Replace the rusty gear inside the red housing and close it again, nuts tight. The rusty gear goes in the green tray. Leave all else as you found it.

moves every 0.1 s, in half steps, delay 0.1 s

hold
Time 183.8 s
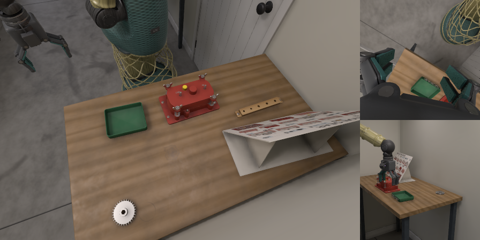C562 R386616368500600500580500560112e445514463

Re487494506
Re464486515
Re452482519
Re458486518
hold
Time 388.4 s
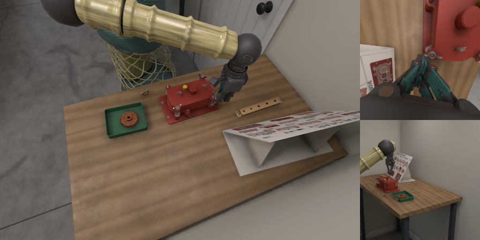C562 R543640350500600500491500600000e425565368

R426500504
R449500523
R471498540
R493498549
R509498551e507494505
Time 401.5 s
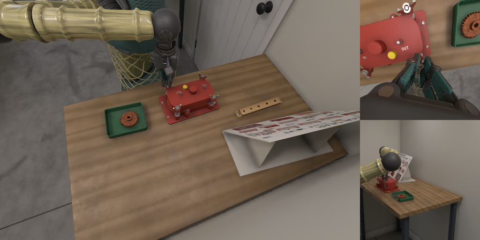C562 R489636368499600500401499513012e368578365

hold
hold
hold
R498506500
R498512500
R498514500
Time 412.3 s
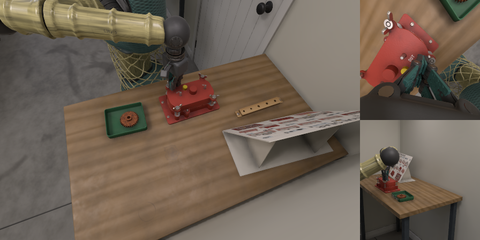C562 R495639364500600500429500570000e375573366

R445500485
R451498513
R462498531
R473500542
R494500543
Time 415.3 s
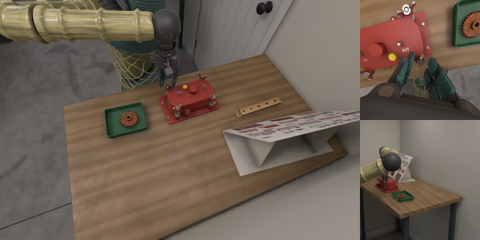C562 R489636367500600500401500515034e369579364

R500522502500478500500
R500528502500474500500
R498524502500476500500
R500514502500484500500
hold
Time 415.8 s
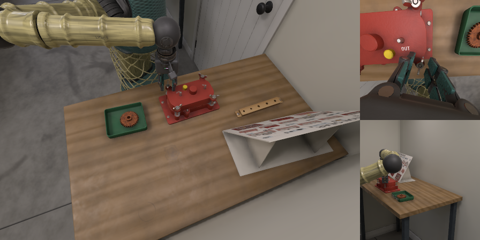C562 R489642367500600500400500496034e369581363

hold
R500500502500500500466
hold
hold
hold
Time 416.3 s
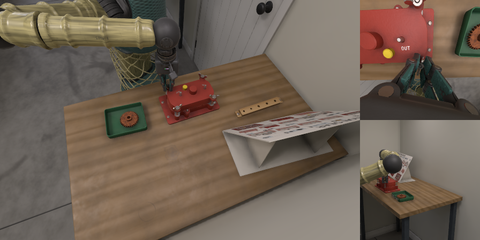C562 R489642367500600500400500495012e369582363

R502498500500504500500
R502500502500526500500
R502500502500552500500e501492504
R502500502500576500500
R502500502500590500500e499482508
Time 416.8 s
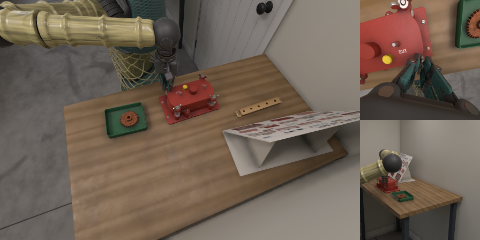C562 R489642367500600500404500529012e369580364

R502500502500576500500
R502500502500552500500
R502500502500548500500
R502498502500554500500
R502498502500560500500e501488508
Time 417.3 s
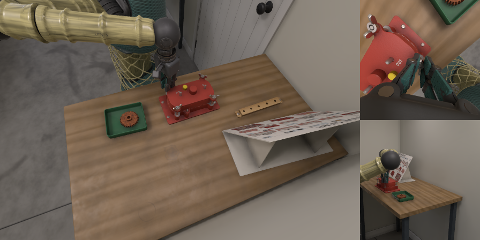C562 R489642367500600500434500575012e369575366

R502498502500560500500
R502498500500554500500
R502498500500542500500
R502498500500528500500
hold
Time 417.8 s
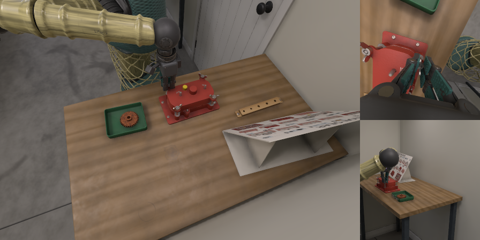C562 R489642367500600500465500594012e369573368

hold
R502498500500506500521
hold
hold
hold
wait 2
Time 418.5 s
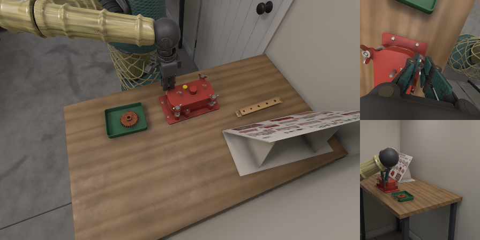C562 R489642367500600500468500595019e369572368

R500500502
R500500502
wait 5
R500498502
hold
hold
hold
R500486500
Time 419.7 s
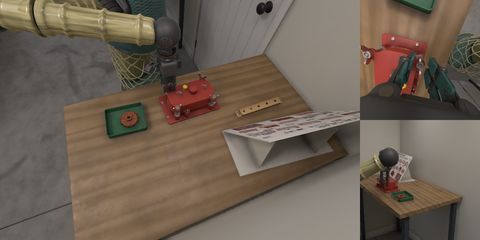C562 R489642367500600500469500595034e369572368

R502472498
R506466487500498500500e502498500
R514470468500494500500
R524486438500492500500
R533498417500488500500
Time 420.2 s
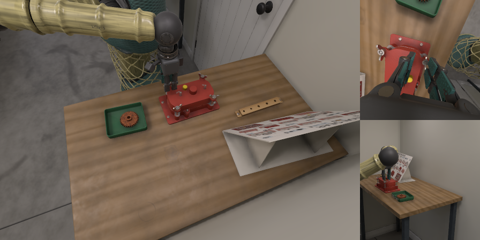C562 R492635360500600500466500594034e372571368

R536506410500488500500
R535506414498488500500e542508482
R526504436498486498500
R515504460498488498500
R508502483498492500500
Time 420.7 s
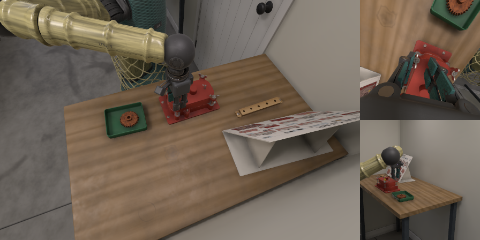C562 R499636342500600501455499590034e381572365

hold
hold
hold
hold
R500498500
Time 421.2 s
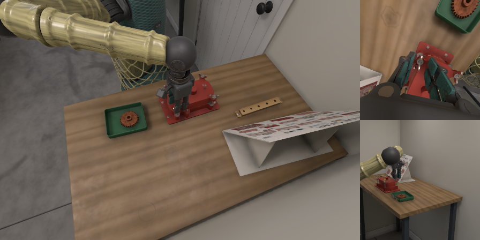C562 R500636340500600500453500588034e382572364

hold
hold
R500498500
hold
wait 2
R500510502
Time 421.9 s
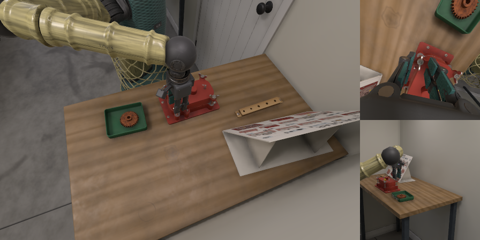C562 R500636340500600500453500589034e382572364

R500522502
R500526502
R501524504
R501514504
hold
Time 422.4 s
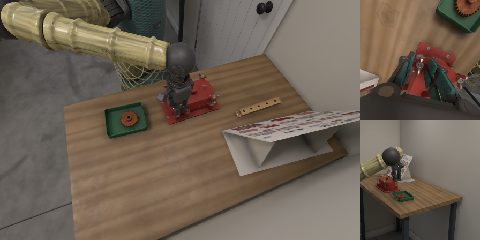C562 R500641341499600500453500588034e382573364

hold
R500500500500500498466
hold
hold
hold
hold
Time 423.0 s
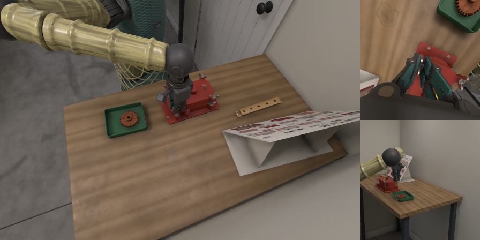C562 R500642341500600500453500589012e381574363

hold
R500498502500510500500
R500498502500528500500
R500498502500550502500e505490505
R502498502500568502500
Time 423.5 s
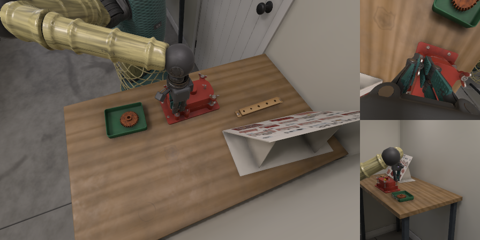C562 R500642341500600500467500594012e382573364

R502498502500578500500
R502498502500582500500e506474513
R502498502500570500500
R502498502500548500500
R502498502500540500500
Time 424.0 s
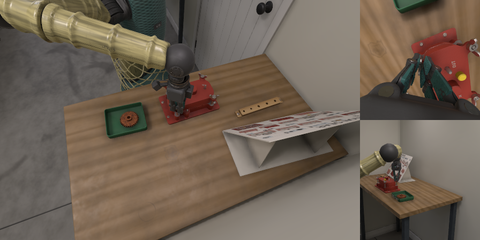C562 R500642340500600500532500595012e383567367

R502498502500546500500e505486509
R502498502500552500500
R502498502500554500500
R502498502500550500500e507482509
R502498502500542500500
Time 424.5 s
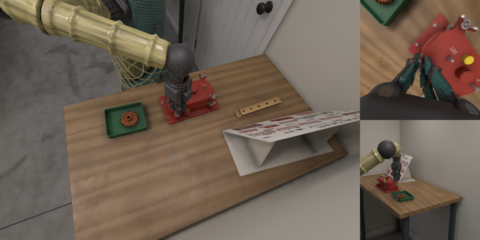C562 R500642340500600500568500573012e385563370

R502498502500530500500
hold
hold
R502498502500506500521
hold
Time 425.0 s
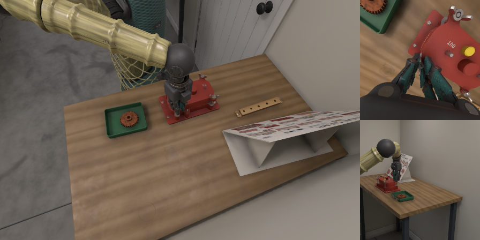C562 R500642340500600500578500563012e386561371

hold
hold
hold
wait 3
R500500502
hold
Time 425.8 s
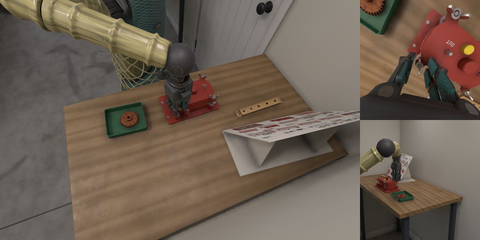C562 R500642341500600500579500561034e386560371

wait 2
R500490502
R500476502
R499454504
R497436510500500500540e490486514
R494424527500500500540e482482519
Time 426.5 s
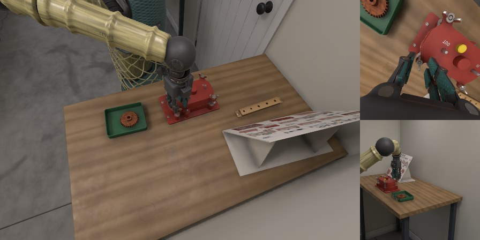C562 R499633342500600500579500561037e384558373

R490422542500500500540e479476525
R486428544500500500540e477476525
R487438540500500500538e481480521
R490458528
R492474517
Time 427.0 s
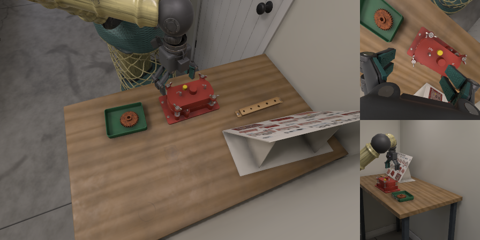C562 R496616351501600499579500561112e379553378

R497490508502500502500
R501496504
hold
hold
hold
hold
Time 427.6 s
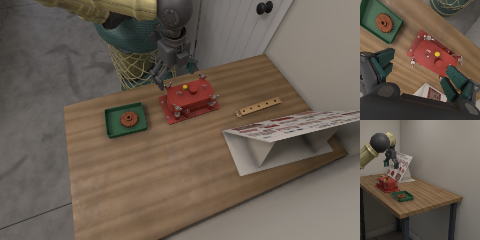C562 R496614353500600500579500561112e378552380

R502500502
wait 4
R498498500
hold
hold
hold
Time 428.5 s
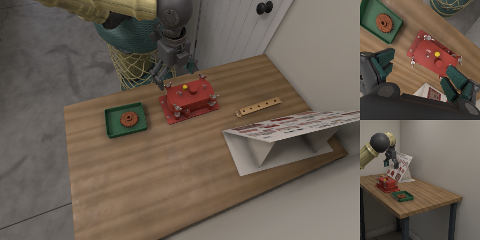C562 R496614353500600500579500561112e378552380

hold
hold
hold
hold
hold
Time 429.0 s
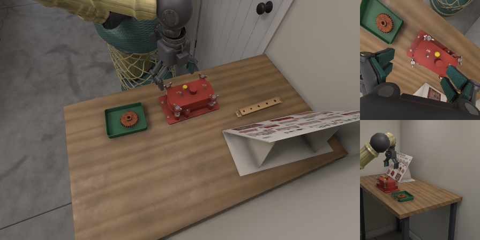C562 R496614353500600500579500561112e378552380

done
